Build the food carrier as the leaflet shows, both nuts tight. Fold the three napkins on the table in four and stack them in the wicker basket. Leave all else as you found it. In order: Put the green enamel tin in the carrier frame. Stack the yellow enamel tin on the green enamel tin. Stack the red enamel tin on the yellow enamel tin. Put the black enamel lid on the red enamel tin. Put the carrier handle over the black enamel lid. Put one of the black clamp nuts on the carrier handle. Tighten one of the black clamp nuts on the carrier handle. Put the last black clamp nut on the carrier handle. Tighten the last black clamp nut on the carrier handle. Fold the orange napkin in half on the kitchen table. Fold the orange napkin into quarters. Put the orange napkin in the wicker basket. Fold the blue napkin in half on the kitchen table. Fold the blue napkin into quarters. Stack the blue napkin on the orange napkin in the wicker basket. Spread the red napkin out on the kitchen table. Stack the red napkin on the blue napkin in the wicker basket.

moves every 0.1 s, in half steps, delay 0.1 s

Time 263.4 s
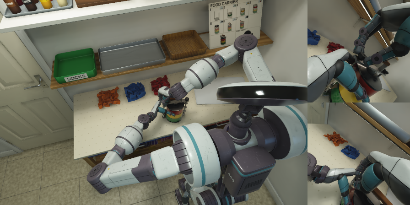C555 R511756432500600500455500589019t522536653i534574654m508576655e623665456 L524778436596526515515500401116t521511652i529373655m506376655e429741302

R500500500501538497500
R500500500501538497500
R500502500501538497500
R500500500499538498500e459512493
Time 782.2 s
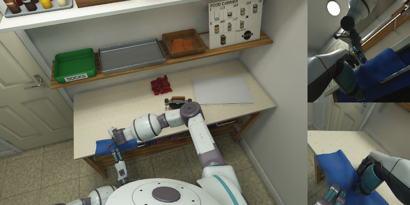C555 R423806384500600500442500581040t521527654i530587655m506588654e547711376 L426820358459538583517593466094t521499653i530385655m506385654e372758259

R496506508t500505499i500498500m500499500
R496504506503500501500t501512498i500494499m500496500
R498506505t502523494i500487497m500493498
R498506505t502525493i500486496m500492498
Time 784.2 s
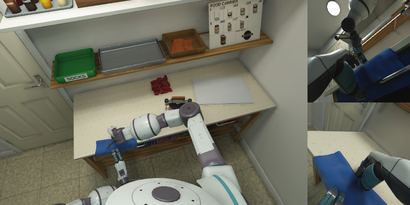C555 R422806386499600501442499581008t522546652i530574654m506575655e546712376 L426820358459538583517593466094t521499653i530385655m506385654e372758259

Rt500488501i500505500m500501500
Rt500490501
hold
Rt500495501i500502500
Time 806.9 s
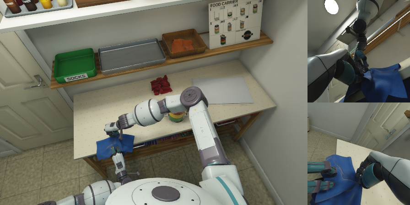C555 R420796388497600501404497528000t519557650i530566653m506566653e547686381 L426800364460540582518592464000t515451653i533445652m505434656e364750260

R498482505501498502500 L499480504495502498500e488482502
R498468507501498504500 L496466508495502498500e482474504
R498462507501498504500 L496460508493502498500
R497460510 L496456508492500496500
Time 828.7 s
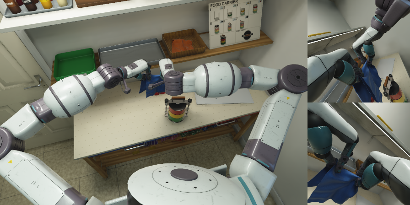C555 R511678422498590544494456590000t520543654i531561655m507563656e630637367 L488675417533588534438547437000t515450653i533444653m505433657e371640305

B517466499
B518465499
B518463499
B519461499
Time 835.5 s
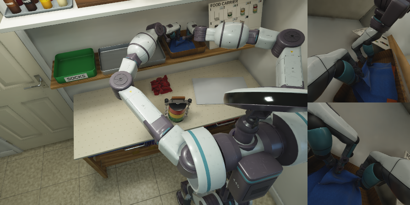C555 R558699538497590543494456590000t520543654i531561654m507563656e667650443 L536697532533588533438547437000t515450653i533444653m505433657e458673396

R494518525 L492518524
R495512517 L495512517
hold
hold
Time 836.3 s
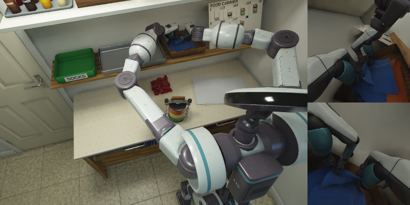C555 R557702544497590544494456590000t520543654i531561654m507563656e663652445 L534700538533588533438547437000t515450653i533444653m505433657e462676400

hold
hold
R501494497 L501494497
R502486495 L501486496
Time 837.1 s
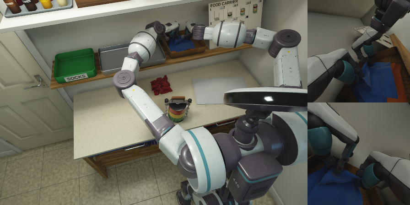C555 R557698542497590544494456590000t520543654i531561654m507563656e665651444 L535696536533588534438547437000t515450653i533444653m505433657e461673399

R503472484 L503472484
R503472484 L503472484
R505474483 L505474483
R507474483 L505476483
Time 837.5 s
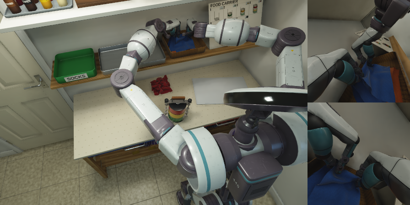C555 R558692539497590544494456590000t520543654i531561654m507563656e667647443 L536690533533588534438547437000t515450653i533444653m505433657e458670397

R507472483 L505474483
R506474481 L504474482e490476489
R506476481 L505476479
R506476481e510484492 L505476479
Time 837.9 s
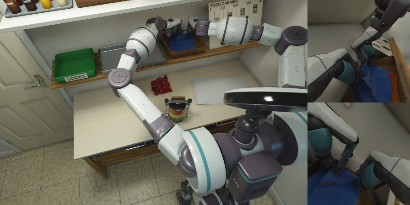C555 R559687535497590544494456589000t520543654i531561654m507563656e669645441 L537685529533588534438547437000t515450653i533444653m505433657e456666395

R505478479e511478490 L503478480
R507478478e511480490 L505478477
R506478476e514488491 L506480476
R508480474 L506480476
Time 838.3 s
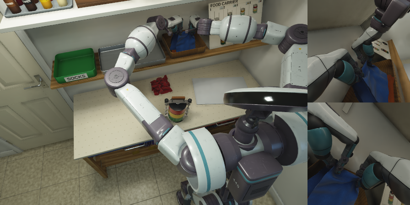C555 R561682530497590544494456589000t520543654i531561654m507563656e671641439 L538680524533588534438547437000t515450653i533444653m505433657e454662392

R508484474 L506484475
R508486476 L506486475
R506486481 L505488479
R505492483 L503492484
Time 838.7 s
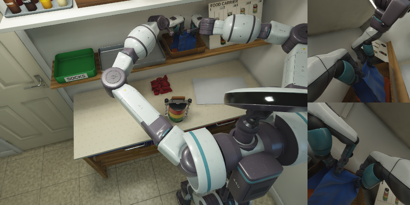C555 R562678525497590544494456589000t520543654i531561654m507563656e675640438 L540676519533588534438547437000t515450653i533444653m505433657e451659389

hold
hold
R501500502
hold
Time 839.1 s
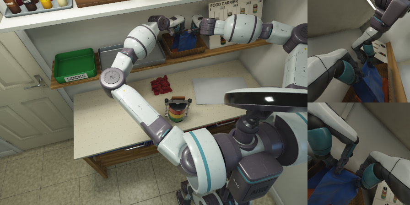C555 R563678523497590544494456590000t520543654i531561654m507563656e676639437 L540676517533588534438547437000t515450653i533444653m505433657e450658387

hold
L499498498
hold
hold
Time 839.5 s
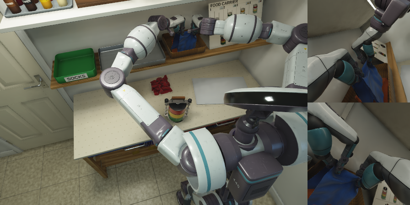C555 R563678524497590544494456590000t520543654i531561654m507563656e676639437 L540676517533588533438547437000t515450653i533444653m505433657e450658388

R500500500
hold
hold
hold
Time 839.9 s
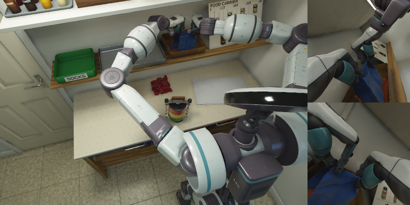C555 R563678524497590544494456590000t520543654i531561654m507563656e676639437 L540676517533588533438547437000t515450653i533444653m505433657e450658387

hold
hold
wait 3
R502500493 L502500493
R505500485 L503500484
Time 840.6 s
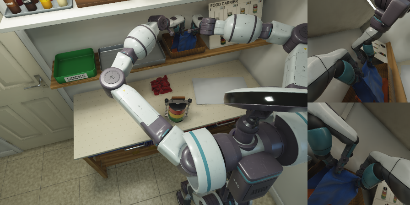C555 R563678524497590544494456590000t520543654i531561654m507563656e676639437 L540676517533588533438547437000t515450653i533444653m505433657e450658387

R508500474e514492493 L506500475e486486484
R509500467 L507502468
R511500464 L508504463
R511502466 L509502465
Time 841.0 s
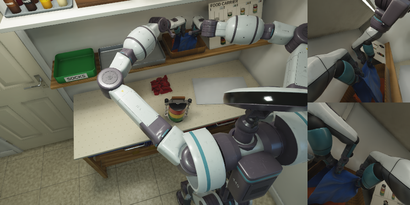C555 R564678519497590544494456590000t520543654i531561654m507563656e678639436 L542676513533588534438547437000t515450653i533444653m505433657e447656385

R509506467 L509506467
R509508467 L507508468
R509506467e516494490 L507506468e486486478
R509508467 L509506465e486486478
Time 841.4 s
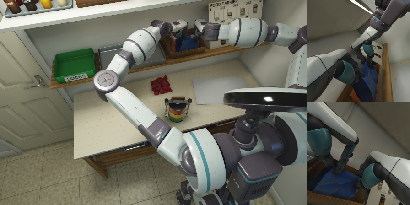C555 R566679512497590544494456589000t520543654i531561654m507563656e682639435 L544677506533588534438547437000t515450653i533444653m505433657e444655380

R509508467 L509508465e486488479
R509516467 L507516466e488494483
R508514469 L508514469e487492481
R509514471 L506516470
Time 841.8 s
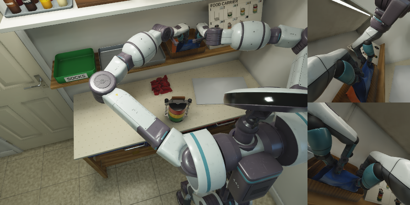C555 R568681504497590544494456589000t520543654i531561654m507563656e685639433 L546679498533588534438547437000t515450653i533444653m505433657e441652376

R511520471 L506522470
R509516471 L506518470
R509516471 L508516469
R509518471e509500495 L506518470
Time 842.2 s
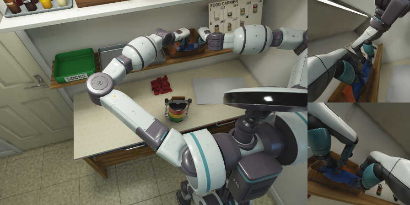C555 R569684499497590544494456589000t520543654i531561654m507563656e688640432 L547682493533588534438547437000t515450653i533444653m505433657e439651373

R509518471 L506518470
R509518471 L506518470e492488484
R510520469 L506520470
R511518471 L507520472
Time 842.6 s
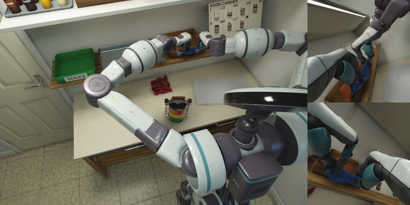C555 R571688493497590544494456589000t520543654i531561654m507563656e690641432 L549686487533588534438547437000t515450653i533444653m505433657e437650369

R509518471 L507520472
R508518474 L507520472
R507514478e503500497 L505516477
R505510483 L502512482
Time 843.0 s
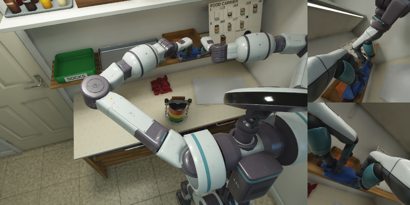C555 R573692487497590544494456589000t520543654i531561654m507562656e692643431 L551690481533588534438547437000t515450653i533444653m505433657e435649367

hold
R502502499 L499502498e501490497
Le502492499
hold
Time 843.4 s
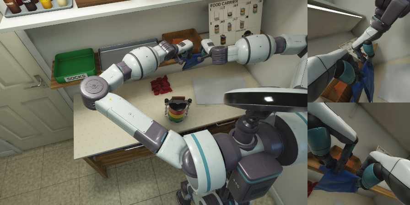C555 R574694484497590544494456590000t520543654i531561654m507562656e692643431 L551692478533588534438547437000t515450653i533444653m505433657e435648366

hold
hold
hold
hold
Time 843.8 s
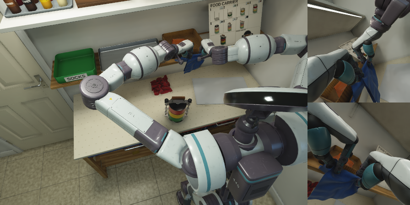C555 R574694484497590544494456590000t520543654i531561654m507562656e692643431 L551692478533588533438547437000t515450653i533444653m505433657e435648366

hold
hold
hold
hold
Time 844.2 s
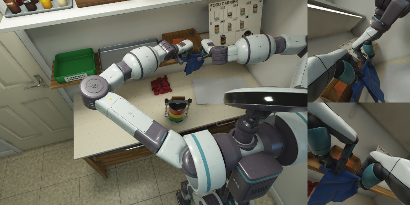C555 R574694484497590544494456590000t520543654i531561654m507562656e692643431 L551692478533588533438547437000t515450653i533444653m505433657e435648366

hold
hold
hold
hold
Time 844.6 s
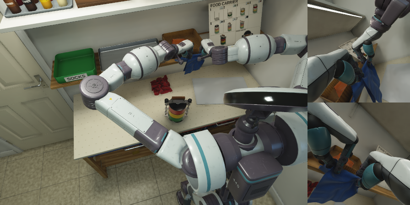C555 R574694484497590544494456590000t520543654i531561654m507562656e692643431 L551692478533588533438547437000t515450653i533444653m505433657e435648366

hold
hold
hold
hold
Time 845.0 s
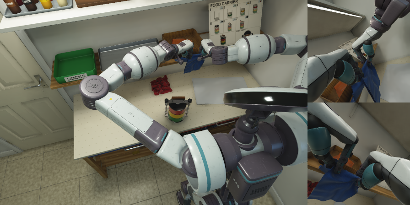C555 R574694484497590544494456590000t520543654i531561654m507562656e692643431 L551692478533588533438547437000t515450653i533444653m505433657e435648366

hold
hold
hold
hold
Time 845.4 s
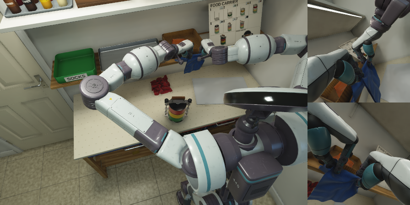C555 R574694484497590544494456590000t520543654i531561654m507562656e692643431 L551692478533588533438547437000t515450653i533444653m505433657e435648366

R501492497498500501500 L499494498502500499500
R502486495 L500488494502502499500
R504476492496498501500 L500478489501504497500
R505472490492498503500 L502474489503504497500
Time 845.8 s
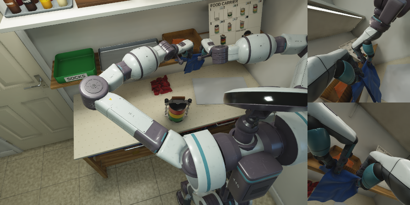C555 R574694483497590543494457590000t520543654i531561654m507562656e692643431 L552692477533588534438548437000t515450653i533444653m505433657e435648365

R507468489491498505500 L502470487503506497500
R504472488491498505500e516486486 L502470487503506497500
R504474488491498503500 L502470487505508496500
R504476488491498503500 L502474487504508494500
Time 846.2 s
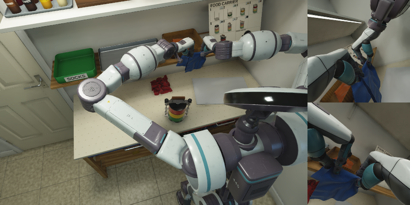C555 R575688481494592538494462592000t520543654i531561654m507562656e695641428 L552685474537586534437551441000t515450653i533444653m505433657e433650363

R504484488489498506500 L502476487504510492500
R503490490488496509500 L502478487505510492500
R501496491486496509500 L502484489505512492500
R501500491484496510500 L503486490507512489500
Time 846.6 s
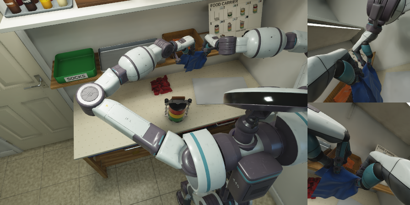C555 R575684478490595531494468595000t520543654i531561654m507562656e698640426 L553680471543583535436556447000t515450653i533444653m505433657e431656361

R499504492484496510500 L501488491507512489500
R497504492484496510500 L499488492507512489500
R495508491484494510500 L501490491507512489500
R493512492485496512500 L501494491506512487500
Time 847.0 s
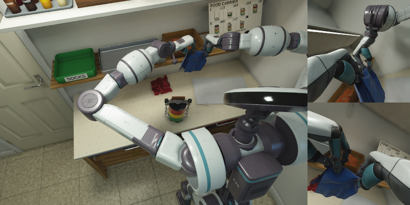C555 R575685475483596520493479597000t520543654i531561654m507563656e702642425 L553677469551578535435562456000t515450653i533444653m505433657e429667361

R493514492485496512500 L501494491506512487500e501558502
R492516495484496510500 L502496493507512489500e501554502
R492518496486496509500 L502498495505510492500
R494518496489498506500 L501504497502506493500
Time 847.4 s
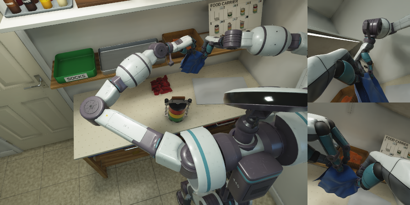C555 R573687473476596510491488599000t520543654i531560654m507562656e704645424 L554675468559573535437569463000t515450653i533444653m505433657e428678361

L500498500502504495500
hold
L499502498
hold
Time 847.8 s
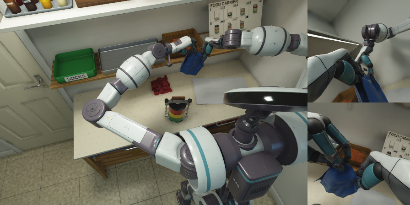C555 R572690473472596504490493599000t520543654i531560654m507562656e704647425 L554675467564569534439572468000t515450653i533444653m505433657e429684362

hold
hold
hold
hold
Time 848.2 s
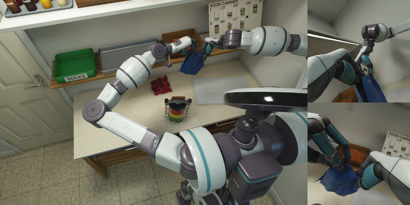C555 R572690473472596504490493599000t520543654i531560654m507562656e704647425 L554675467564569534439572468000t515450653i533444653m505433657e429684362

hold
hold
hold
Rt504523492i498492496m499498496
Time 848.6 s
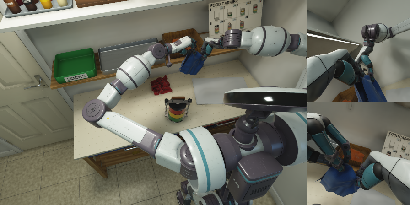C555 R572690473472596504490493599000t520543654i531560654m507562656e704647425 L554675467564569534439572468000t515450653i533444653m505433657e429684362

Rt502495499i499517502m499516500
Rt502472500i500539502m499539501
Rt502462501i500541501m500544501
Rt500466500i500529499m500531499
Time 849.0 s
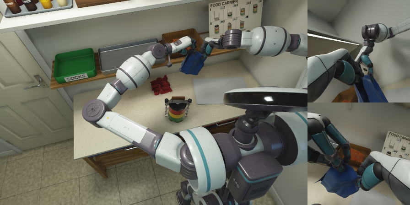C555 R572690473472596504490493599017t521539653i530575656m506578656e704647425 L554675467564569534439572468000t515450653i533444653m505433657e429684362

Rt499483499i500516498m500514498
hold
Rt500499499i500505499
hold
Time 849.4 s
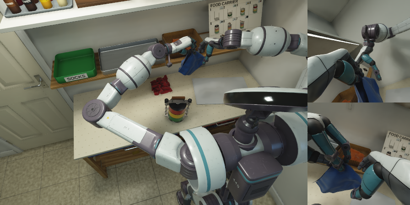C555 R572690473472596504490493599082t521506654i530607655m506609655e704647425 L554675467564569534439572468000t515450653i533444653m505433657e429684362

hold
hold
hold
hold
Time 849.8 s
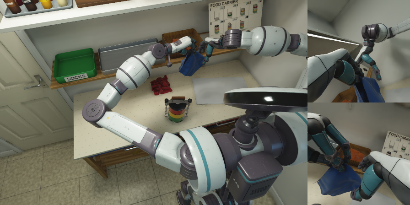C555 R572690473472596504490493599083t521507653i530609654m506610655e704647425 L554675467564569534439572468000t515450653i533444653m505433657e429684362

hold
hold
hold
hold
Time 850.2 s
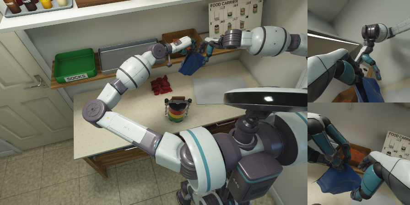C555 R572690473472596504490493599083t521507653i530609654m506610655e704647425 L554675467564569534439572468000t515450653i533444653m505433657e429684362

hold
hold
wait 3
R500498500e501494497
R502494499e505494496
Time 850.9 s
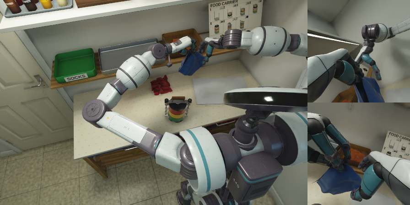C555 R572690473472596504490493599083t521507653i530609654m506610655e704647425 L554675467564569534439572468000t515450653i533444653m505433657e429684362

R504486499e506490494
R506482500
R506472500
R508480497
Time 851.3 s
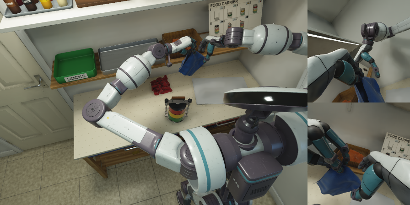C555 R573686473472596504490493599083t521507653i530609654m506610655e705645423 L554675467564569534439572468000t515450653i533444653m505433657e429684362

R506482498
R504484501
hold
R500498500
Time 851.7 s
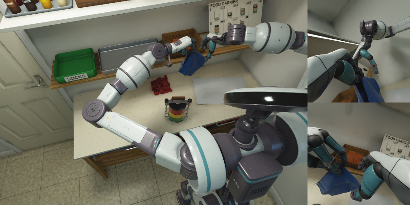C555 R574683472472596504490493599083t521507653i530609654m506610655e706644422 L554675467564569534439572468000t515450653i533444653m505433657e429684362

hold
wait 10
R502500499496498501500 L501502497503502501500
R501502497494498500500 L501504497504504501500
R503506497489500498500 L502506495506506500500
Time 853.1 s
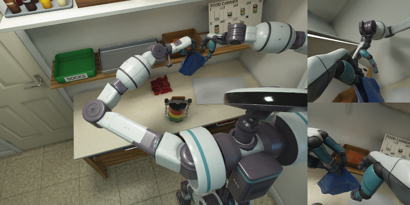C555 R574683472472596503490494599083t521507653i530609654m506610655e706644422 L554675467564569534438572469000t515450653i533444653m505433657e429684362

R502508495484498497500 L502508493509508501500
R501508497482498496500 L501510491511508500500
R503508497482498496500 L502510493511508500500
R502508495482498496500 L502510493509508501500
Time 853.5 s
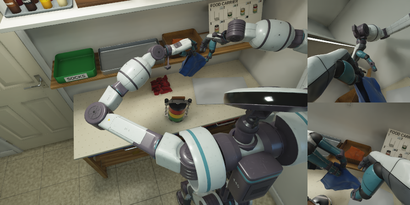C555 R575685471475596491489506599083t521507653i530609654m506610655e705644423 L555677465565567535436574477000t515450653i533444653m505433657e430689362

R504508494484498497500e492494503 L501508491510510503500
R502508495484500497500 L503510490511510502500
R502508495482500496500 L503510490511508500500
R502510495482498496500 L504510492509508501500
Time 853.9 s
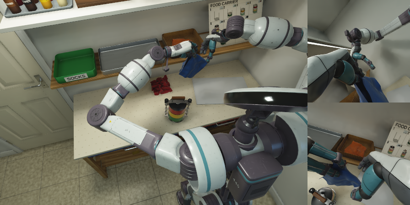C555 R576686469476595481488517598083t521507653i530609654m506610655e703644424 L555679464566566536434574486000t515450653i533444653m505433657e431695362

R502508495484498497500 L502510493509510501500
R502508495484498497500 L502510493511510500500
R502508495482498496500 L502510493511508500500
R502506495486498497500 L502506493509506501500
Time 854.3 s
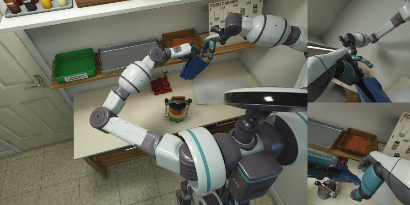C555 R576688467480592467487531594083t521507653i530609654m506610655e701645426 L555681462568563537433574497000t515450653i533444653m505433657e432701363

R501504497491500499500 L502506493505506502500
R501502497496500499500
R502502499497500499500
R500500500
